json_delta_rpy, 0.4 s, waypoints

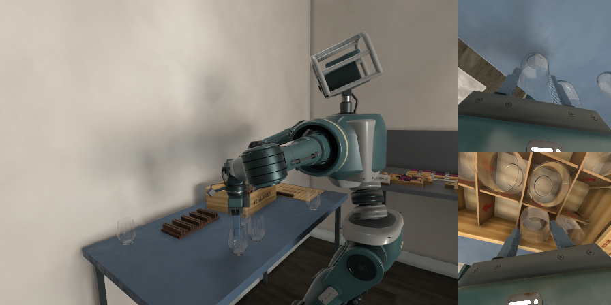R 480 -86 897, 0 0 -100, 57 -82 0, 61. L 264 358 897, -1 0 -100, 57 -82 0, 58. Base. Camera -258 988 1281, 65 -75 -15, -76 -65 -4

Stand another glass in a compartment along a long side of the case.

{"right": {"position": {"x": -0.1, "y": -0.5, "z": 10.4}, "rotation": {"roll": 0.0, "pitch": 0.1, "yaw": 0.0}, "grip": 0.66}, "left": {"position": {"x": 9.7, "y": -17.0, "z": 78.7}, "rotation": {"roll": -0.1, "pitch": -0.1, "yaw": 0.0}, "grip": 0.47}, "base": {"forward": 0.1, "left": -0.3, "turn_left": 0.0}}
